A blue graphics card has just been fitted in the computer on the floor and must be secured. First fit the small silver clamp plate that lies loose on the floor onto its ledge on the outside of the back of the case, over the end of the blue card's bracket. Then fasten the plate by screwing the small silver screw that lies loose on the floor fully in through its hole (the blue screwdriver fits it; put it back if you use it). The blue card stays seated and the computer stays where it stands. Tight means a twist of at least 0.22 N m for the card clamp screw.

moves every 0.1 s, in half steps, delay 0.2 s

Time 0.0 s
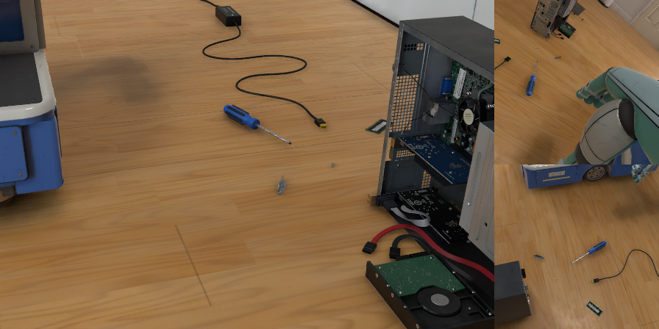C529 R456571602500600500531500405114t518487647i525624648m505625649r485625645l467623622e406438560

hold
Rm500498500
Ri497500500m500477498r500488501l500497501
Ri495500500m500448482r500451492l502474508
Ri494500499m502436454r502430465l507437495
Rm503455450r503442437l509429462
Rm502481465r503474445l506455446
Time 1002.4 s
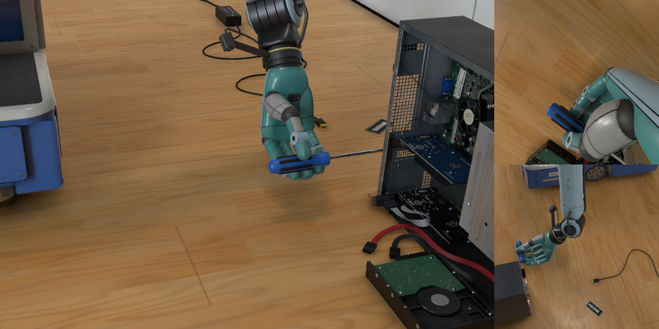C529 R524622480531525408483596520018t518539648i525575649m504574649r484572645l467570630e459488509

R502506501466500491500e470584519
R501510503475500487500
R501514503486498484500
R501512503
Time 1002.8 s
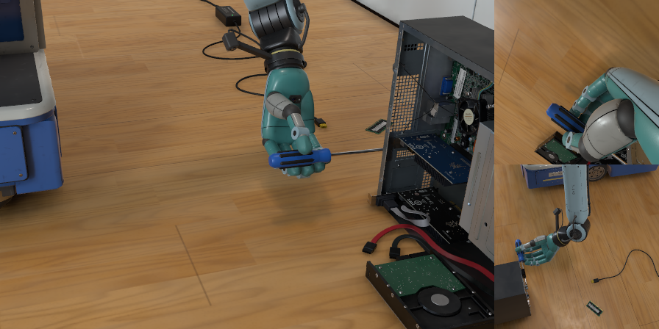C529 R524622480531509405486599505018t518539648i525575649m504574649r484571645l467570630e455498511

hold
hold
R502500501501500498500
hold
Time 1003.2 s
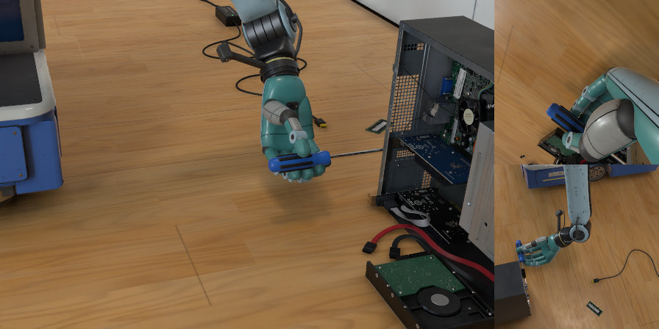C529 R524623480532506405491600503018t518539648i525575649m504574649r484571645l467570630e453502512

hold
R502506501501500494500
R502512501505500489500
R503510499514498492500
R503504499524498499500
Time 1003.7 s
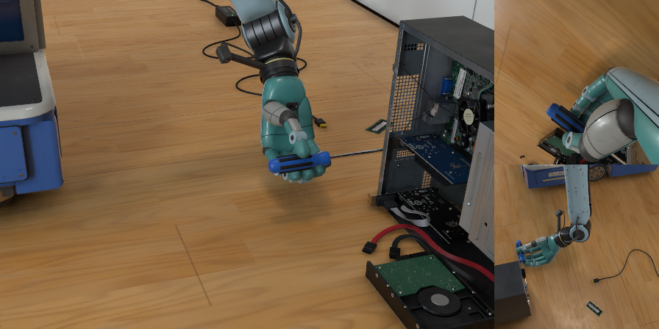C529 R524624480532506405493600504018t518539648i525575649m504574649r484572645l467570630e453502512

R503496499532498506500
R502490501533500511500
R501484506527506514500
R502480513512510515500
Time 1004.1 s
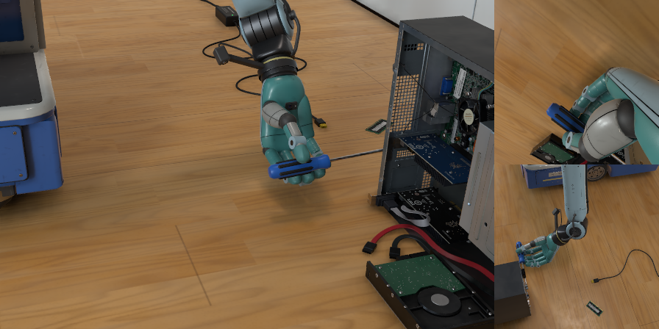C529 R524625480532518407492598517018t518539648i525575649m504574649r484571645l467570630e457493510

R501486514495512509500
R501494510480508502500
R501502506470504496500
R502504501465500492500
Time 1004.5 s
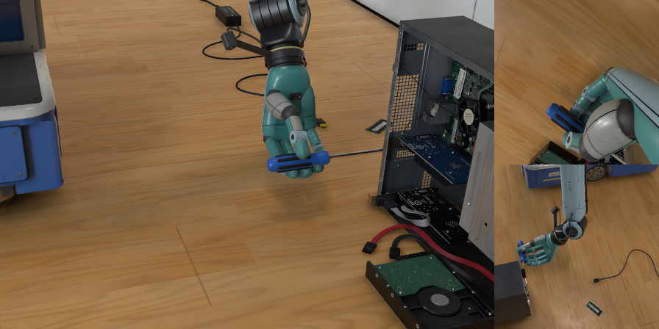C529 R523623481527522406488597519018t518539648i525575649m504574649r484572645l467570630e459491511

R503504488472488492500
R506500475484478495500
R506496475504478500500
R503494483519484507500
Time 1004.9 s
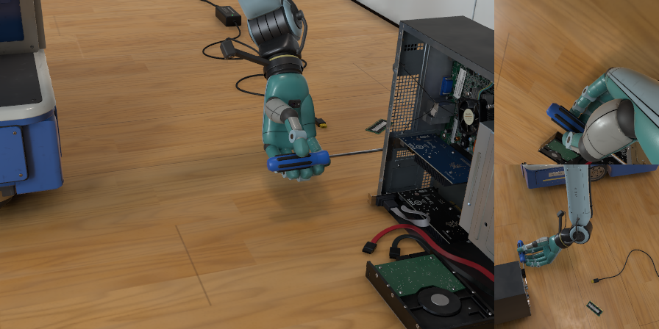C529 R524623480530507405491599504018t518539648i525575649m504574649r484571645l467570630e454501512

R502490492530492512500
R501490498533500511500
R501492514525512509500
R498494527514522504500
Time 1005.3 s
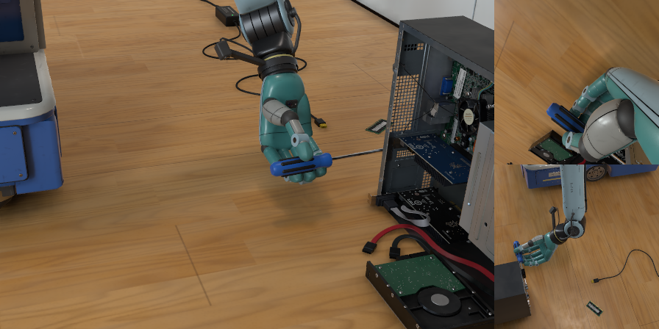C529 R524623478536519409486598515018t518539648i525575649m504574649r484571645l467570630e459489509

R498500527498522499500
R499502521482514496500
R501506510472506492500
R502506504466502491500
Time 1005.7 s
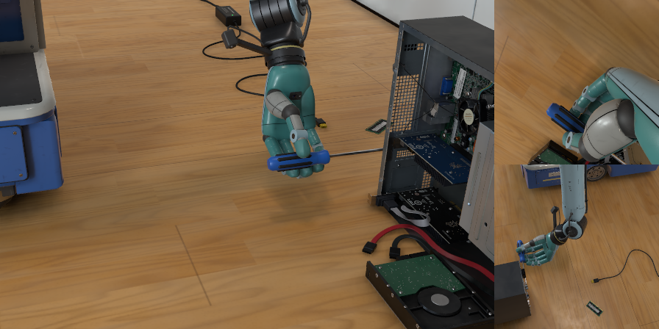C529 R523623481527522406487597519018t518539648i525575649m504574649r484571645l467570630e460490511

R502504497472494492500
R502502489483490494500t497520493m501493498r501497499
R502500489492488498500
hold
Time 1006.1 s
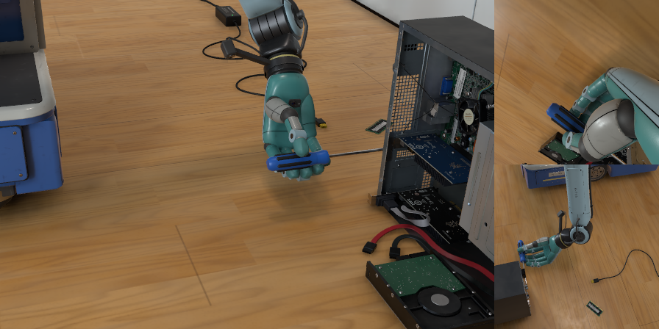C529 R523623481528507404491599504018t518539648i525575649m504574649r484571645l467570630e454502512

hold
R501498498
hold
hold
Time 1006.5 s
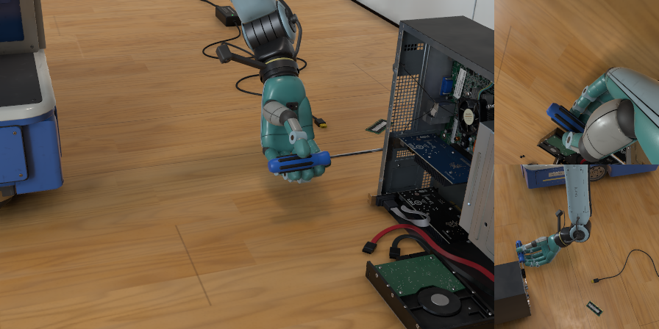C529 R524623480532506405491600503018t518539648i525575649m505574650r485571645l467570630e454501512

R502492501499500506500
R502486501498500511500
R502482501508500514500
R503484499519502514500
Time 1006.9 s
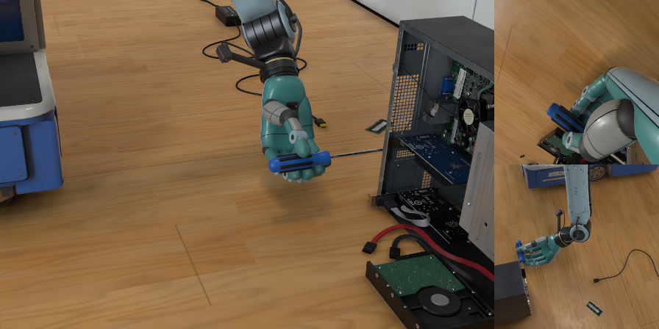C529 R524623480532506405489599503018t518539648i525575649m505574650r485571645l467570630e454501512

R503486499529502513500
R503492499534502509500
R501506498530502497500
R500522500521500485500
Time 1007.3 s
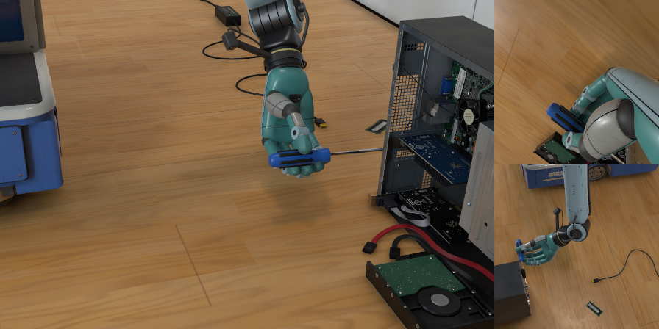C529 R524621480531519407482597514018t518539648i525575649m505574650r485571645l467570630e460490511

R500526500504502479500e475526494
R502522501485500482500
R502514501472502485500
R502506501467500489500
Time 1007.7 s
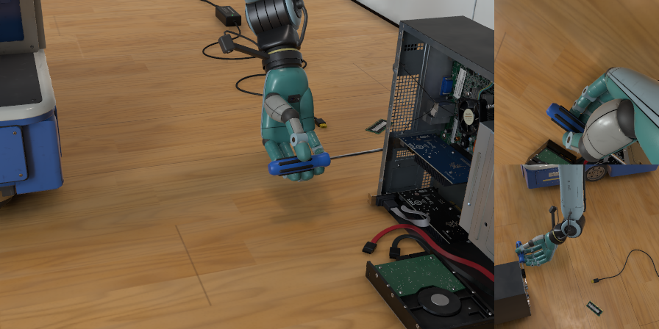C529 R524625480532522408490598520018t518539648i525575649m505574650r485571645l467570630e458490509

R501490503471500501500
R501474503481498516500
R501470503499500521500
R502476501516500519500
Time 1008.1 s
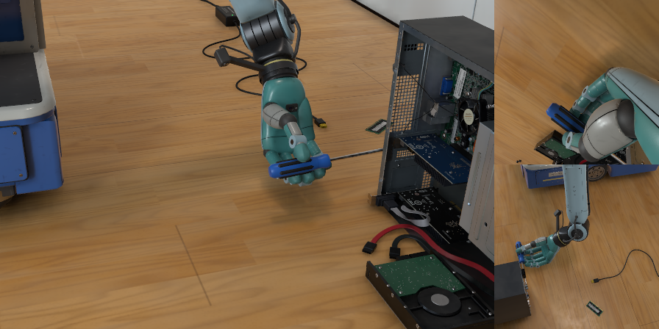C529 R524624480532508405493600506018t518539648i525575649m505574650r485571645l467570630e454500511

R503484499528502515500
R501490498533502511500
R501506498529502499500
R500520500521500485500
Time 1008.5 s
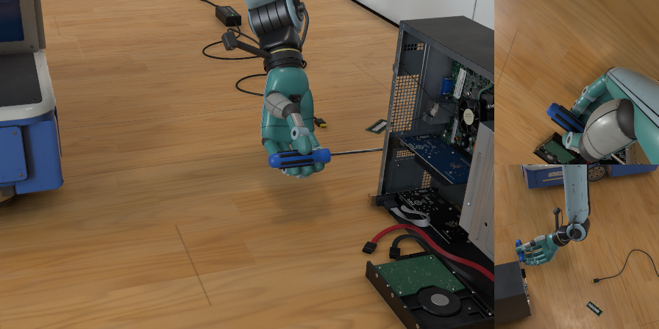C529 R524622480531519407483597515018t518539648i525575649m505574650r485571645l467570630e459490511

R500526500503500480500
R502520501485500482500
R502514501472502485500
R502508501468502487500
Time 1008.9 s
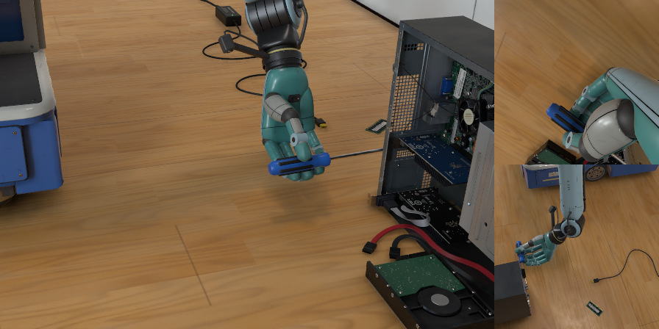C529 R524625480532522408490597520018t518539648i525575649m505574650r485571645l467570630e459490509

R501498503472500497500
R500488504481500505500
R499486502
hold
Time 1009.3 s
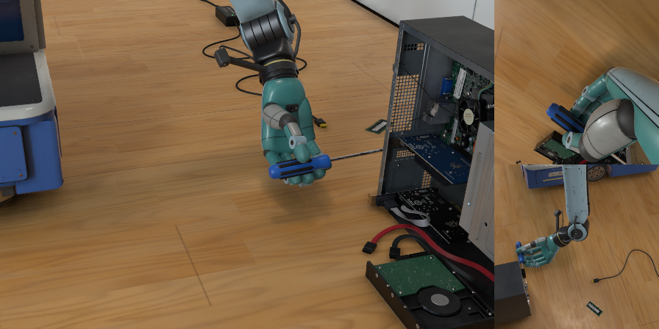C529 R524625480532507405494600505018t518539648i525575649m505574650r485571645l467570630e453501511

Rt498520493i500489497
R502498501499500502500
hold
hold
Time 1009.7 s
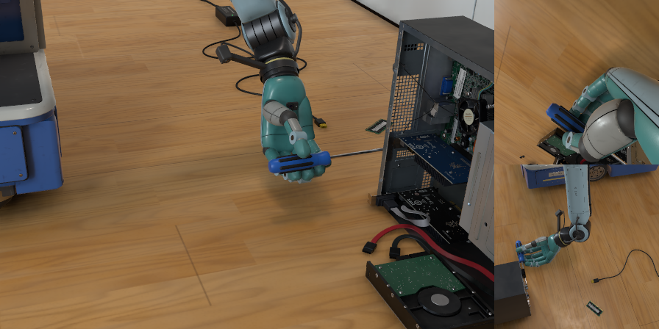C529 R524623480532506405492600503018t518539648i525575649m505574650r485572645l467570630e454501512

R500498500
hold
R496498500
R492498498
hold
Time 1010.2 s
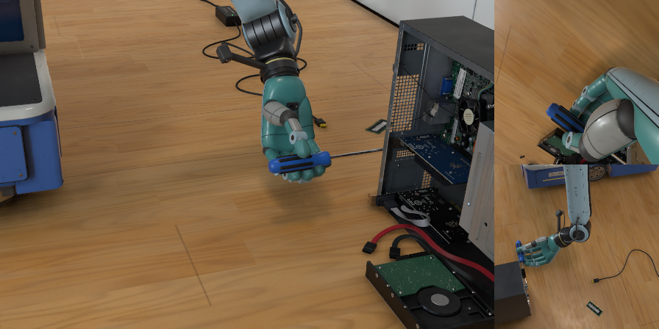C529 R524623480532506405491600503018t518539648i526575649m505574650r485571645l467570630e454501512

hold
hold
hold
hold
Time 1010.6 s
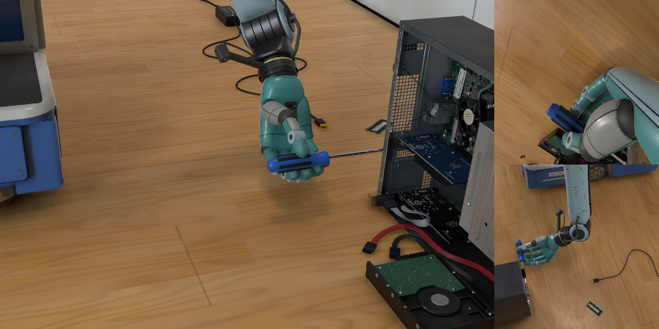C529 R523623480532506405491600503018t518539648i526575649m505574650r485572645l467570630e454500512

R500500500
hold
R502500501
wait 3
R500498500
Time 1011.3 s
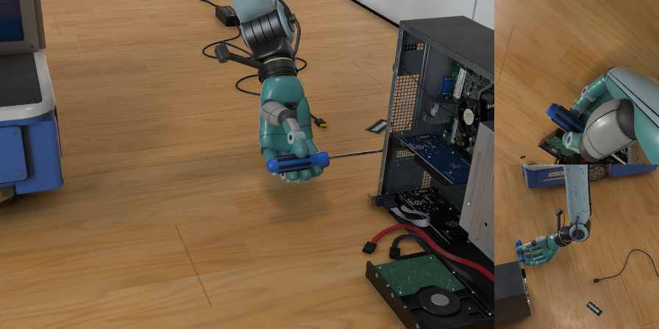C529 R523623480531506405491600503018t518539648i526575649m505574650r485572645l467570630e454501512

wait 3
R502498501
hold
R503498502
R503498502
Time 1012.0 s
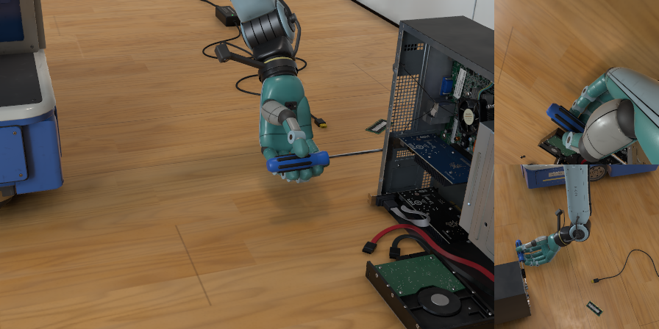C529 R523623480531506405491600503018t518539648i526575649m505574650r485572645l467570630e454500512

hold
hold
Rt499520493
hold
hold
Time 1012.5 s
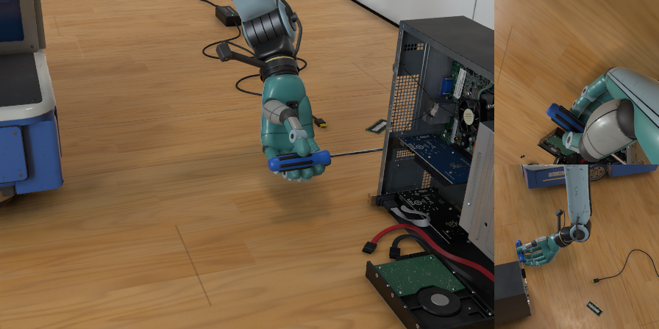C529 R524623480531506405491600503018t518539648i526575649m505574650r485572645l467570630e454501512

R503506499501500494500
R503512499504500490500
R503512499514498492500
R502504501523498500500
R503496499532498506500
R500490500534500509500
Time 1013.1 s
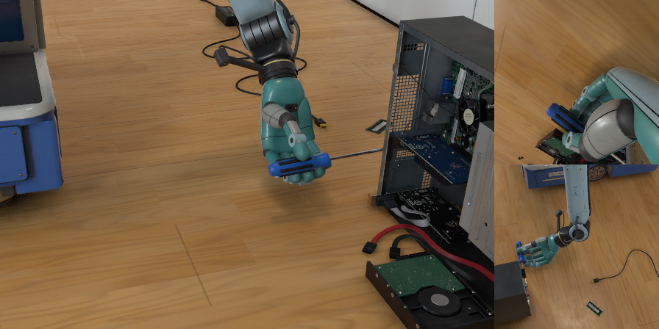C529 R524625480532510406494599508018t518539648i526575649m505574650r485572645l467570630e454499511

R501484506525506513500
R499480513512510515500
R501486514495510509500
R501494510480508502500
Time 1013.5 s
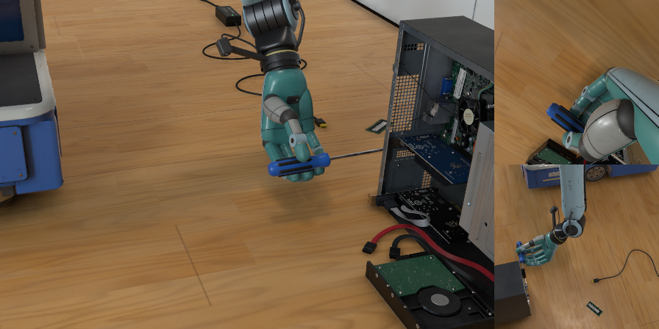C529 R524624481530525408489597522018t519539648i526575649m505574650r485572645l467570630e460488510

R501502506468504494500
R501504503465502492500
R500496496471494498500
R502486489482488506500
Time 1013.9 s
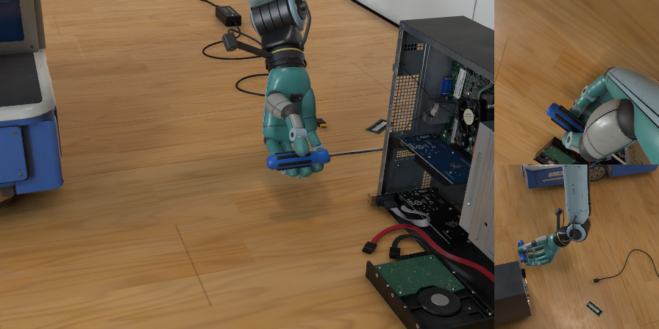C529 R523623482527513404489599510018t519539648i526575649m505574650r485572645l467570630e456497512

R503484488500488512500
R502486492518494513500
R503488495530498512500e537418483
R502492497534502509500e534416479
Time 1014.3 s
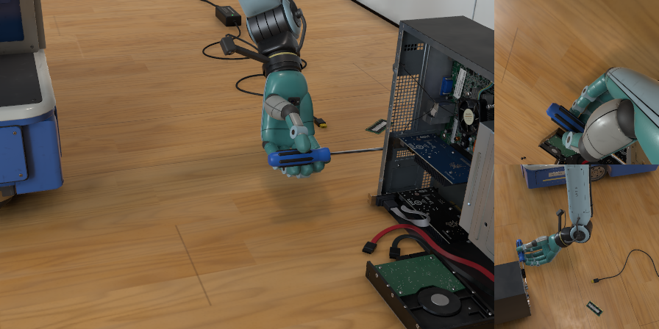C529 R524621480531510405485599505018t519539648i526575649m505574650r485572645l467570630e457497512

R501506498530502497500
R497524498521502485500
R498528499504500479500
R498522499485500482500
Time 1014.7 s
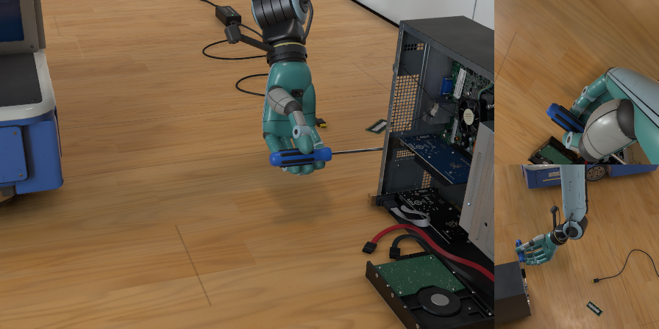C529 R524622480531525408484597521018t518539648i526575649m505574650r485572645l467570630e460487509

R499514502472500485500
R499508502467502489500
R498498503472500497500t500519494m500492497
R496490502481500505500
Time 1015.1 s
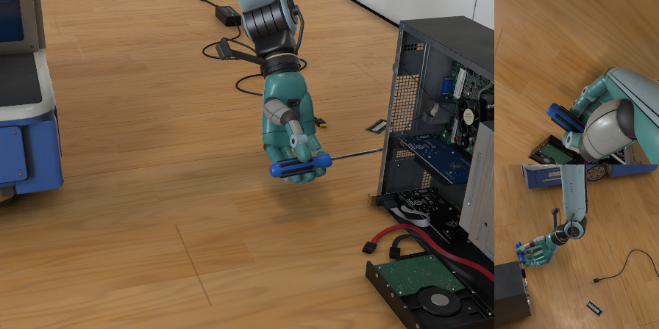C529 R524625480532513406493599511018t518539648i526575649m505574650r485572645l467570630e455497511

R497486501
hold
hold
hold
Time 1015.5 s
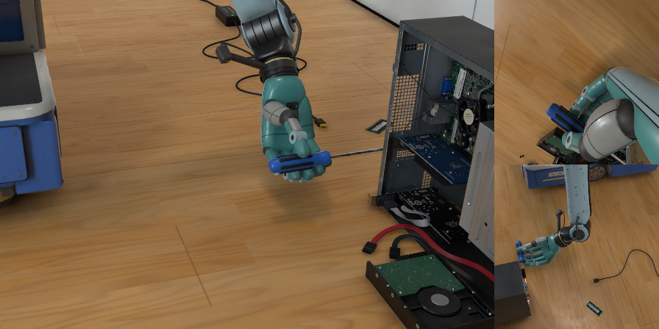C529 R524623480532506405492600503018t519539648i526575649m504574650r485572645l467570630e454501512

hold
R500500507500506500500
R499500513502510501500
R501498514511510502500
R501494510522508506500
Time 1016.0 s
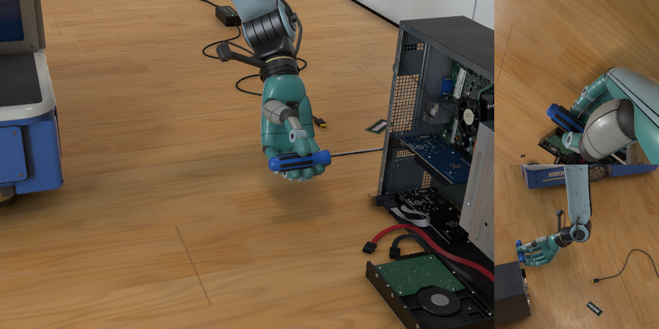C529 R524623481530506405491600503018t519539648i526575649m504574650r485572645l467570630e453502512

R501492503531504507500
R502490497534500509500
R502492482526490507500
R503494472514480504500
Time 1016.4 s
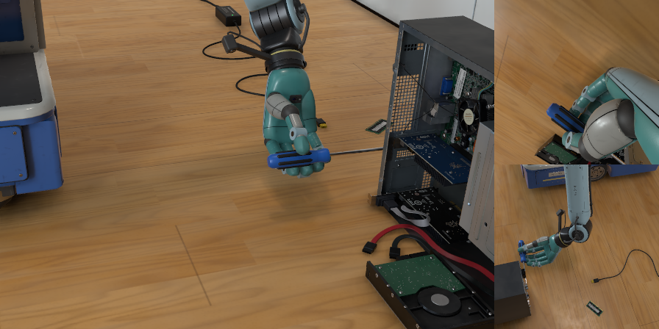C529 R524623482527516405489598514018t519539648i526575649m504574650r485571645l467570630e456497512

R502500473497480498500
R502504482483488494500
R500508493471494489500
R500508500468498487500
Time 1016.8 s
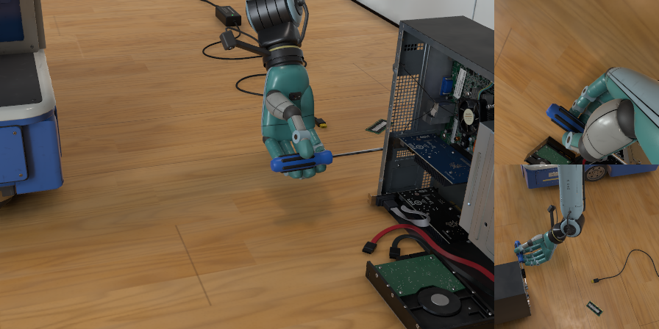C529 R524623478535522409486597518018t519539648i526575649m504574650r485572645l467570630e459488509

R498512508476504485500
R495514516488510485500
R498510515506510490500
R499504509522506499500
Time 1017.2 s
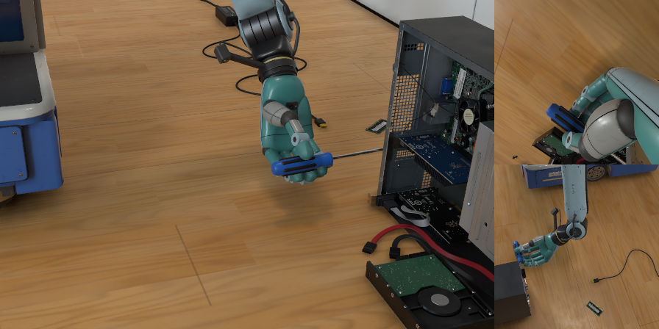C529 R524624479535507406493600505018t519539648i526575649m504573650r485571645l467570630e454499511

R501496503532502506500e528428485
R500490500533500511500
R498478499523500519500
R500470500509500524500
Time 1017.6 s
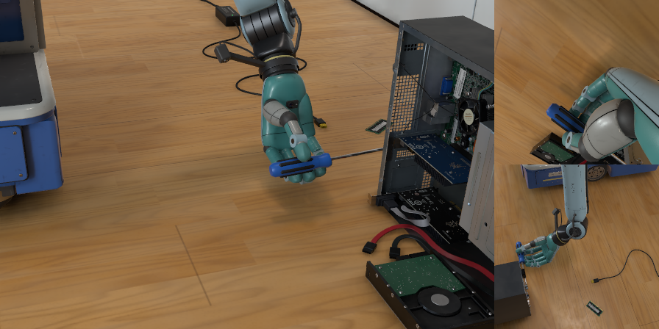C529 R524625480533519407492598517018t519539648i526575649m504573650r485571645l467570630e457492510

R500474500491500518500
R500486500477500507500
R499498502469500497500
R499506502466500491500
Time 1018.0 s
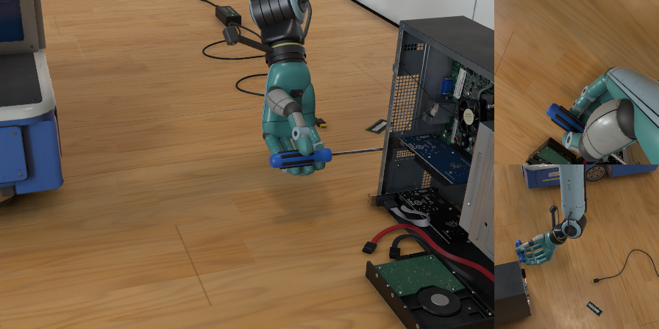C529 R524621480531522407483597517018t519539648i526575649m504573650r485572645l467570630e460488510

R499512502475500487500
R497516501486500484500
hold
hold
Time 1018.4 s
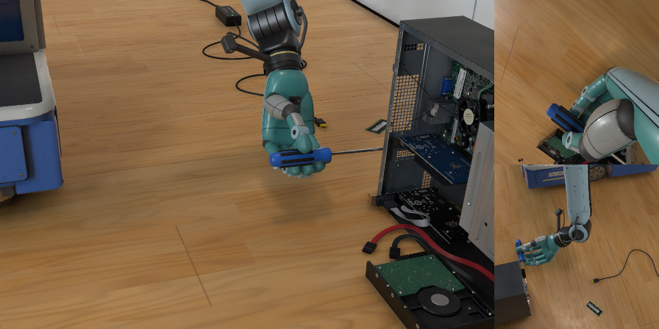C529 R524622480531507405488599504018t519539648i526575649m504573650r485571645l467570630e454500512

hold
hold
hold
R500508500501500494500
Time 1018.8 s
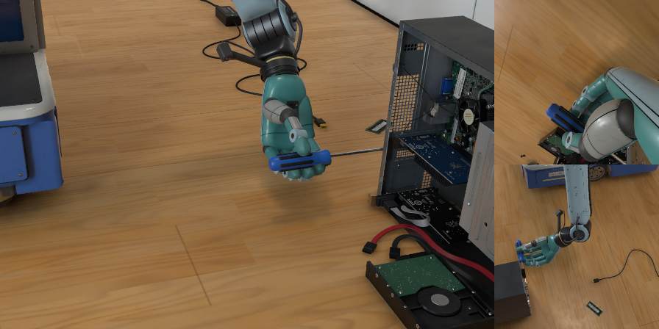C529 R524623480532506405491600503018t519539648i526575649m504573650r485571645l467570630e453501512

R500514500505500489500
R500512500514500492500
R500504500524498499500
R503496499532498506500
R501490498534500509500
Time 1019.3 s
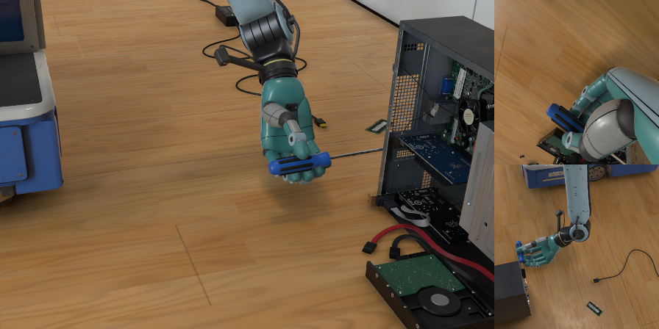C529 R524625480532508406495600506018t519539648i526575649m504573650r485571645l467570630e453500511

R501484506525506513500
R502480513512510515500
R501486514495510509500
R501494510480508502500
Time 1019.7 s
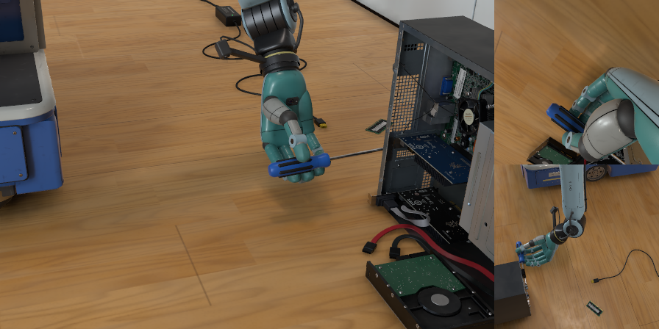C529 R524624480531523408490597521018t519539648i526575649m504573650r485571645l467570630e459489509

R501502506470504496500
R502506501465500492500
R503504488472488492500
R504502474484478495500
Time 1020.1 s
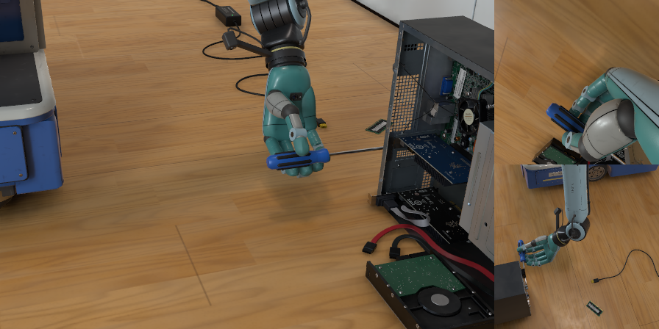C529 R523623481527515405489599513018t519539648i526575649m504573650r485571645l467570630e456498512

R504496474504478500500
R503494483520486505500
R501492494531494510500
R500490500533500511500
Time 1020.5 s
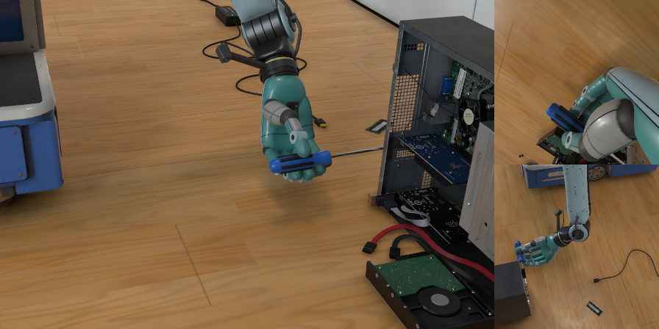C529 R524623478535508407490599505018t519539648i526575649m504573650r485571645l467570630e455496511

R499492513527512510500
R498494527514522504500
R498500527498522499500t498520493m501492496r500497499
R499504521482516496500
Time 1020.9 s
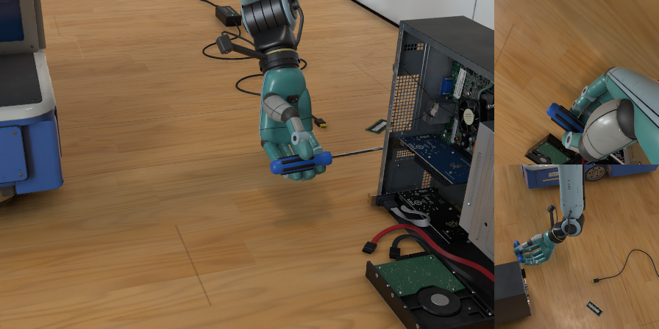C529 R524623479534524409485597520018t519539648i526575649m504573650r485571645l467570630e460487509

R501508510469508493500
R500508504466502491500
R500504496472494492500
R502502489484488495500e474534500
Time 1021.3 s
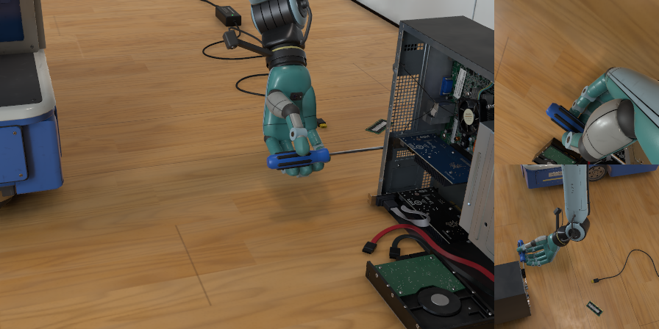C529 R524623481526515405489599513018t519539648i526575649m505573649r485571644l467570630e456498512

R502500489
R501500494498492499500
hold
hold
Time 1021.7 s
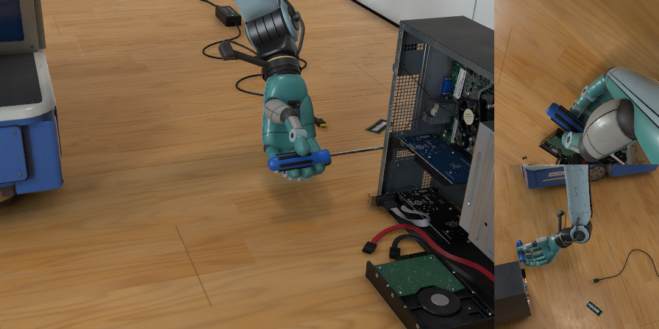C529 R524623480531506405491600503018t519539648i526575649m505573649r485571644l467570630e453502511

hold
hold
R496500500
R492500498
hold
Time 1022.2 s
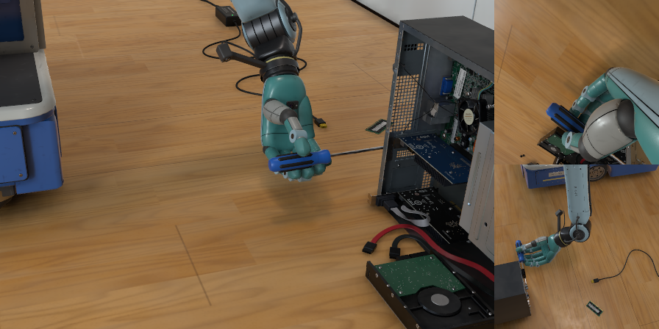C529 R524623480532506405491600503018t519539648i526575649m505573649r485571645l467570630e453502511

hold
hold
hold
R500500500
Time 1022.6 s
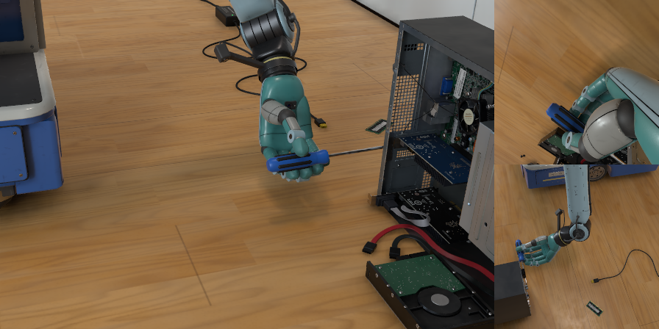C529 R523623480532506405491600503018t519539648i526575649m505573649r485571645l467570630e453501512

hold
R502502501
hold
hold
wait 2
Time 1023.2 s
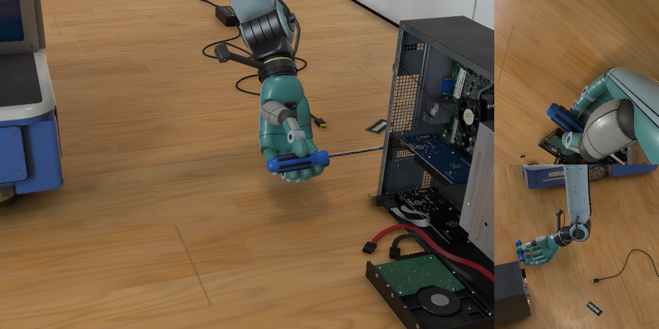C529 R523623480532506405491600503018t519539648i526575649m505573649r485571645l467570630e453502511

hold
hold
R503500499
R506500501
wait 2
R502498501
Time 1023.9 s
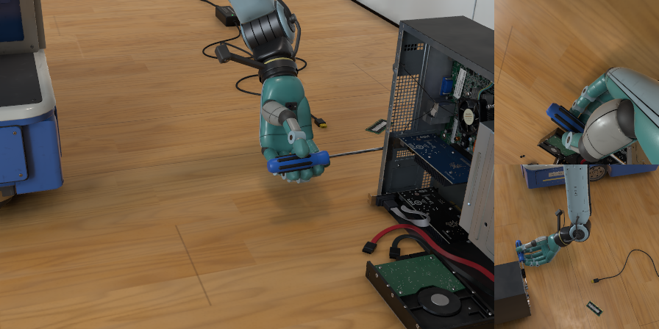C529 R524623480532506405491600503018t519539648i526575649m505573649r485571645l467570630e452502511

Rm500493497
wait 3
R502506501503500495500
R502512501506500490500
R503510499516500493500
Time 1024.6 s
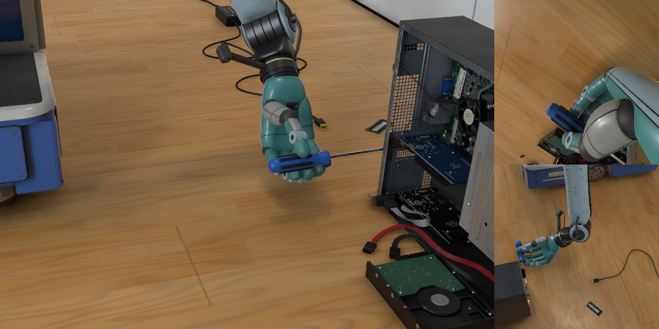C529 R524623480532506405491600503018t519539648i526575649m504573649r485571645l467570630e452502511

R503504499524498499500
R503496499532498506500
R502490501534500509500
R500484507525506513500
